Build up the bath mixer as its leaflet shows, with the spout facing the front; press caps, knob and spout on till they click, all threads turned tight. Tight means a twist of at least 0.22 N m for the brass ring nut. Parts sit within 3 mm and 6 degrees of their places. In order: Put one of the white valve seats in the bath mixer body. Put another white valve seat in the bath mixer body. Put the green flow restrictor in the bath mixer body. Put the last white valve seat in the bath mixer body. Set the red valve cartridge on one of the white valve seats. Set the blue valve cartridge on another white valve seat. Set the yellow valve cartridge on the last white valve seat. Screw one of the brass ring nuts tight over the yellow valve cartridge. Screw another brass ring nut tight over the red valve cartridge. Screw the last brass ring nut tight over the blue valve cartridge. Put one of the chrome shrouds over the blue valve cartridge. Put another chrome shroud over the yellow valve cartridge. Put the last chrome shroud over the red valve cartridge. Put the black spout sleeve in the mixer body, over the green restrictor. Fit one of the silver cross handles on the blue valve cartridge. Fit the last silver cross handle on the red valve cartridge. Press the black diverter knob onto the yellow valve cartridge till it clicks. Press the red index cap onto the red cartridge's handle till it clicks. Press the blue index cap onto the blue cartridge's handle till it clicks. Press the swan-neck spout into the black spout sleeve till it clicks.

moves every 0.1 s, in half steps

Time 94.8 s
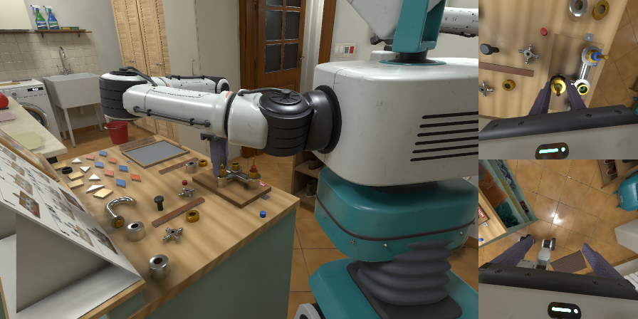C525 R616561458500600500598500519128e684505430 L484606442500600500544500590036e445530378

L500500500500610500500e500500500
L499500499500610500500
L499500499500610500500
L499500499500610500500e501496501
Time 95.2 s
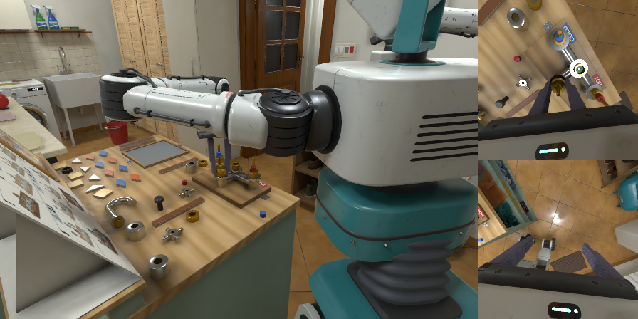C525 R616561458500600500598500519128e684505430 L485606442500600500598500518036e445530378

L499500499500610500500
L499500499500610500500
L499500499500608500500
L497500500500608500500
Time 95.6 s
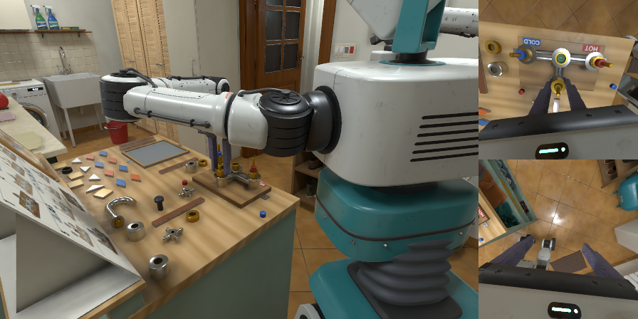C525 R616561458500600500598500519128e684506430 L485606442500600500580500440036e445530379

L497500500500610500500e498496496
L496500499500610500500
L496500499500610500500
L497500500500610500500
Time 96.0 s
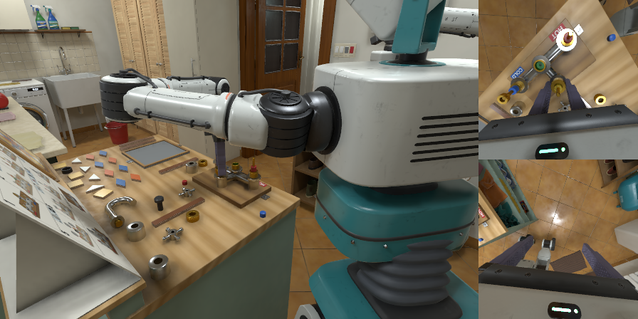C525 R616561458500600500598500519128e684506430 L485606442501600500509500400036e445531378

L497500500501610501500e500500500
L496500502501608501500
L496500502501608501500
L496500502501610501500e498498496
